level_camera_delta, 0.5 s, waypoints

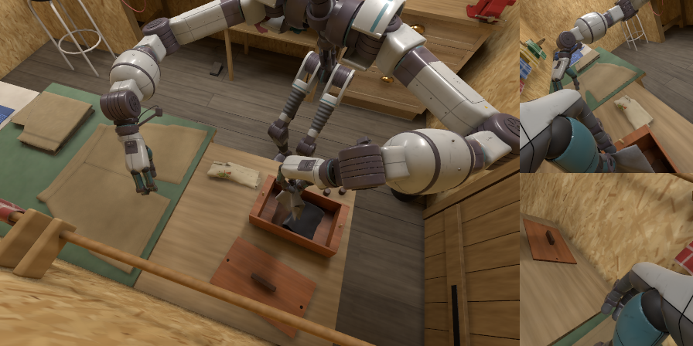R -349 745 377, 4 98 -20, 20 -21 -96, 44, tips 21 26 153, 30 90 154, 6 91 154. L 115 642 315, 0 100 1, 92 0 -40, 0, tips 20 -46 154, 29 -63 155, 5 -61 153. Camera 1690, 2 88 48, 100 -2 0

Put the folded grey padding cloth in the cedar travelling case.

R499496499t500500500m500501500 L569526472500502499500t505469487i499522490m501506496
